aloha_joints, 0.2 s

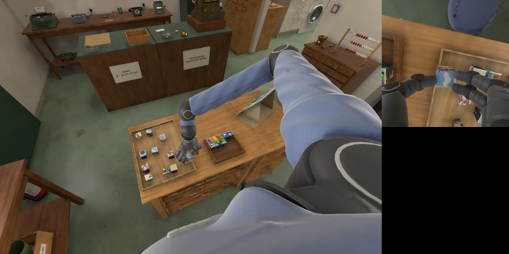R joints 79 47 -115 118 -63 -22 64, 550 -254 106, 0 0 -100, -4 100 0, 32, tips 0 -29 159, 15 26 160, -15 26 160. Torso joints 908. Base. Head -28 50. Camera 125 -44 959, 56 -30 -77, -47 -88 0
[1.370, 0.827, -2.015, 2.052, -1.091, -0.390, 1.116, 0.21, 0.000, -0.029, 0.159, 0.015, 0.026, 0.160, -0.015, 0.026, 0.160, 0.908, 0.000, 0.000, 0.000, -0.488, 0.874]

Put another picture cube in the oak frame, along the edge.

[1.405, 0.899, -2.065, 2.060, -1.047, -0.380, 0.727, 0.11, 0.000, -0.022, 0.156, 0.015, 0.021, 0.159, -0.015, 0.020, 0.158, 0.908, 0.000, 0.000, 0.000, -0.487, 0.874]
